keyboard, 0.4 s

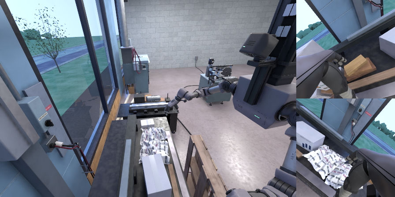R 202 705 973, 3 100 -6, -99 2 -16, 96, tips 15 -12 123, 26 105 124, 5 106 125, -16 106 122, -40 102 103. L 213 762 154, 1 100 6, 97 -2 24, 96, tips 15 12 123, 26 -105 124, 5 -106 125, -16 -106 122, -40 -102 103. Base. Camera 1922, -2 48 88, 100 4 0

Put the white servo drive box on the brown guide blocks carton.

R> a26 f10 s47 k11 e7 l7 L> a18 f1 w41 i13 q7 l2
